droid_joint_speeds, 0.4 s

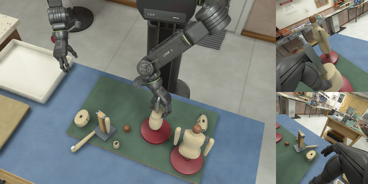R joints 124 98 -122 124 -97 54 -144, 434 -351 243, 0 31 -95, 100 -3 -1, 74, tips 13 -4 105, 19 83 106, 5 83 105, -8 34 55, -18 32 50. L joints 114 -1 -136 92 84 -74 166, 560 50 172, 31 -10 -94, -33 -94 -1, 36, tips 13 -11 105, 20 -61 105, 6 -59 105, -9 -36 47, -18 -35 42. Torso joints 752. Base. Camera 1164 92 1149, -57 -12 -81, -20 98 0

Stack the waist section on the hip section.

[-0.25, -0.44, -0.17, -0.02, -0.81, -0.06, 1.58, 0.07, 0.000, 0.000, 0.000, 0.000, 0.000, 0.000, 0.000, 0.000, 0.000, 0.000, 0.000, 0.000, 0.000, 0.000, 0.000, 0.01, 0.00, 0.00, 0.01, 0.00, 0.00, 0.00, 0.49, -0.002, 0.034, 0.003, 0.001, -0.018, 0.002, 0.000, -0.023, 0.006, 0.000, 0.000, 0.000, 0.000, 0.000, 0.000, 0.000, 0.000, 0.000, 0.000]
